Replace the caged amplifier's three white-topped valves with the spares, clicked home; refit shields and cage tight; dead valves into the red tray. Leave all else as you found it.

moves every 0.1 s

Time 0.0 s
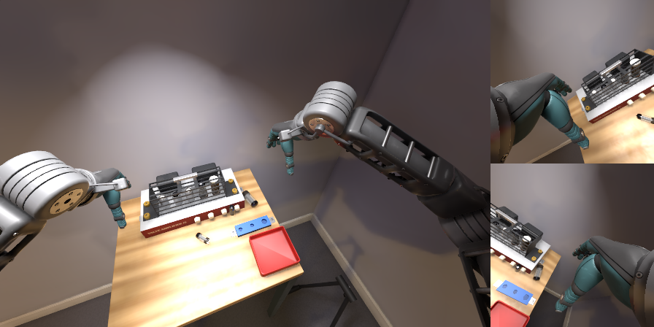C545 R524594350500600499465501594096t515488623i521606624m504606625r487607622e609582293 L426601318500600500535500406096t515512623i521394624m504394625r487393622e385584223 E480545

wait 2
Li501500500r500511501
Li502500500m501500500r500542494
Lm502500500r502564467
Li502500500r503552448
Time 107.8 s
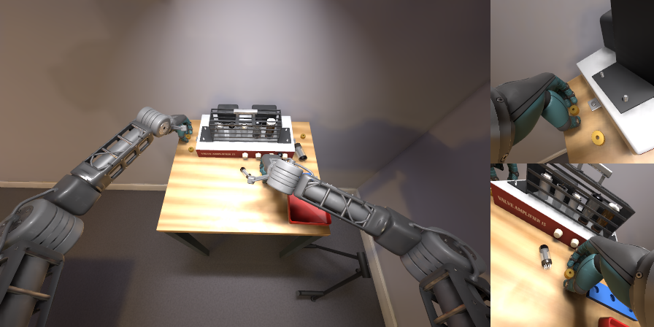C559 R518659331490599499504501600029t515525624i524568625m506569625r490540564e600612259 L441658377511599500497500400028t515475624i524431625m506431625r490459563e401599269 E501559

R500478500 L500483500r500501504
R500473501m500499500 L500486500
R500477500r500500501 L499494500r500500501
R500486499
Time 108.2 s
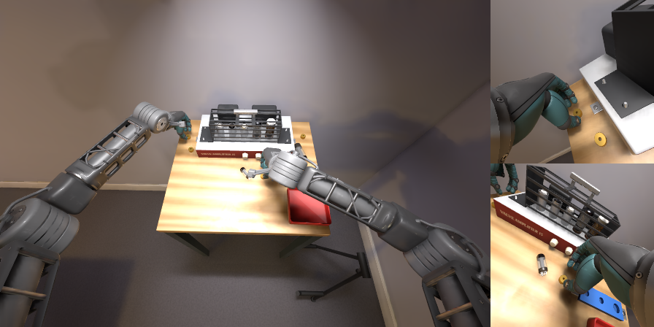C559 R518649331490599499504501600029t515525624i524568625m506569625r490540566e601609260 L441653377511599500497500400028t515474625i524431625m506431625r490460566e400597269 E501559

Rm500499500
hold
hold
R502488505500500499500t500487500i500513500m500512500 L510487499500500501500t500513500i500488501m500488501
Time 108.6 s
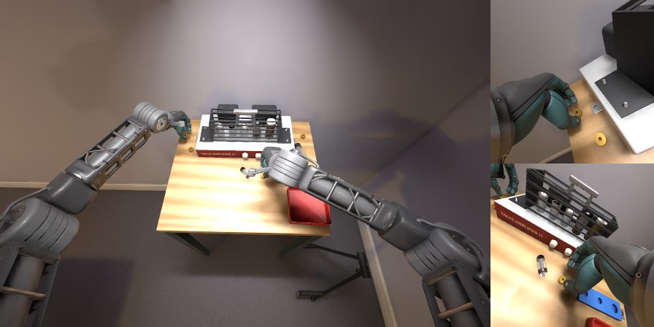C559 R518649331490599499504501600029t515525624i524569625m507569625r490540566e601609260 L441653377510599500498500400028t515474625i524431625m506431625r490460566e400597269 E501559

R505473509t500475500i500525500m500524500e501485509 L521473497t500525500i500476501m500476501
R507458511500500498500t500470501i500528501m500531500 L530460496500500501500t501532500i500470500m500470500
R509451510500500497500t500478500 L532454494500500502500
R508450515500500497500i500510499 L533450493500500502500e507479511
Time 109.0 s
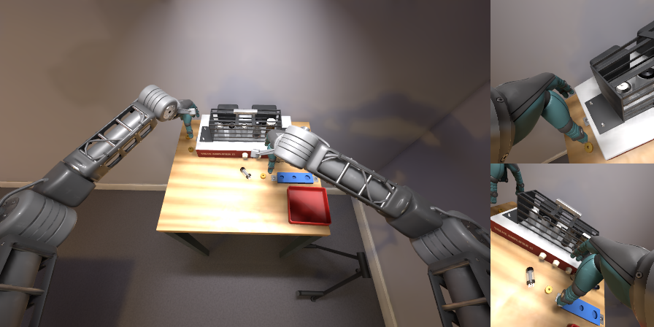C559 R521631336493600499504501600090t515494625i524598626m507600626r490540566e601602265 L454635375508600500498501400091t515507625i524400626m506400625r490460566e401593272 E501559

R508454524500500497500 L534451494500500502500
R507462536500500497500 L537453494500500503500
R507473544 L538459493500500504500
R506484549500500498500e478480517 L538479492500500504500
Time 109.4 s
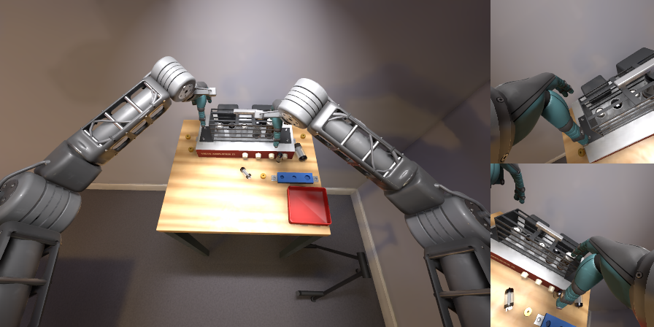C559 R524617349496600499504501600094t515492624i524601625m507602626r490540566e595593271 L467618372504600501498501400094t515508624i524399625m506399625r490460566e407584277 E501559

R506495551500499498500 L534502493500500504500
R505510545500500498500 L521519496
R503523535501500498500 L508524498
R500528520 L500518499
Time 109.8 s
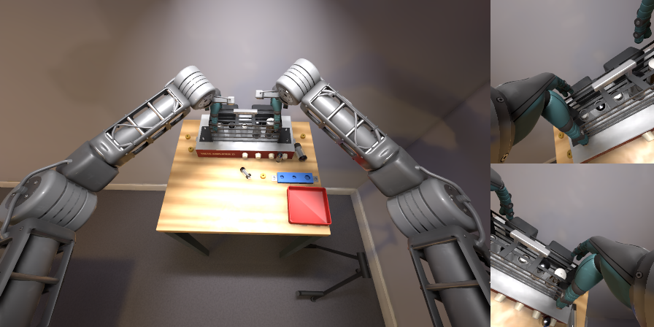C559 R526621369499600498503502600094t515492624i524601625m507602626r490540566e585589277 L476624370500600500498500400094t515508624i524399625m506399625r490460566e413586279 E501559

R500526507 L500508500
R501517500
R501507500 L500500500
R500501500500500500500
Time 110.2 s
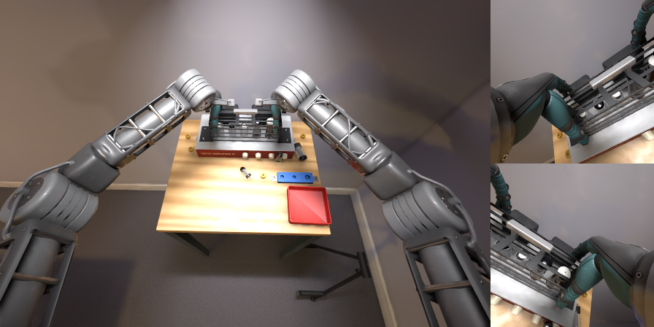C559 R526627369500600499503501600094t515492624i524601625m507602626r490540566e584591276 L476625371501600501498501400094t515508624i524399625m506399625r490460566e413587279 E501559

R499501500
hold
hold
Rt500505500i500493500m500495500 Lt500494500i500506500m500506500
Rt500511500i500487500m500489500 Lt500488500i500512500m500513500
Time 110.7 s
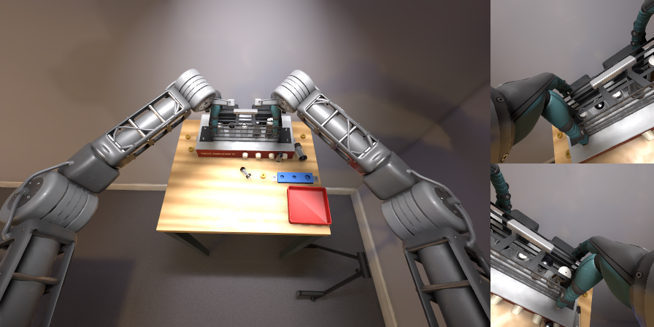C559 R526627369500600498503502600092t515494625i524599625m507601626r490540566e584591276 L476625371501600501498501400091t516507624i524401626m506400625r490460566e413587279 E501559

Rt500511500i500487500m500489500 Lt499488500i500511500m500513500
Rt500510500i500489500m500489500 Lt499489500i500511500m500512501
Rt500504500i500499500m500495500 Lt500495500i500498500m500505500
Rt500498500m500495500 Lt500492500i499503500
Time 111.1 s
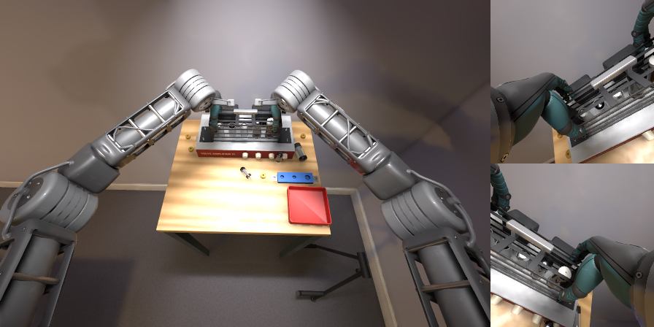C559 R526627369500600499503502600070t515503625i524588625m507588626r490540566e584591276 L476625371501600501498501400069t515496624i524411626m506414626r490460566e413587279 E501559

Rt500507500i499495500 Lt501474498i499512500m500510498r500500498
Rt501526498i499485500m500489498r500500498 Lt503457492i498522499m500519496r500500497
Rt502544492i498477498m499482496r500500497 Lt503453489i499523498m499522495
Rt503547490i498474497m499479495 Lt504453488i498525497m499525494r500500497
